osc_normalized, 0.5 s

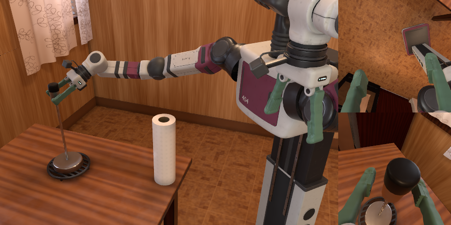R 636 -516 1088, 87 11 -47, 12 -99 0, 65. L 272 287 1325, 0 0 -100, 0 -100 0, 100. Camera 703 684 1652, -36 -79 -49, -91 41 -1

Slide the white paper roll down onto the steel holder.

[-0.399, -0.003, 0.127, 0.030, 0.008, 0.097, -1.00, 0.002, -0.002, 0.000, 0.000, 0.000, 0.000, -1.00]
